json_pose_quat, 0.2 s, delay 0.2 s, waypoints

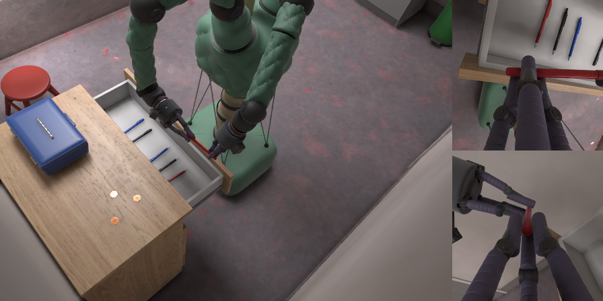R 227 -494 895, 100 -1 -10, -4 -96 -29, 13. L 316 -468 868, -22 -37 -90, -63 -65 42, 14. Camera 749 -964 1931, -33 43 -84, 67 73 11
{"right": {"position": [0.227, -0.494, 0.895], "rotation": [0.095, -0.733, 0.113, -0.664], "gripper": 0.013}, "left": {"position": [0.316, -0.468, 0.868], "rotation": [0.219, 0.909, -0.353, -0.037], "gripper": 0.014}}

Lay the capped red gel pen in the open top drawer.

{"right": {"position": [0.224, -0.495, 0.895], "rotation": [0.093, -0.728, 0.112, -0.670], "gripper": 0.036}, "left": {"rotation": [0.223, 0.909, -0.351, -0.036], "gripper": 0.000}}
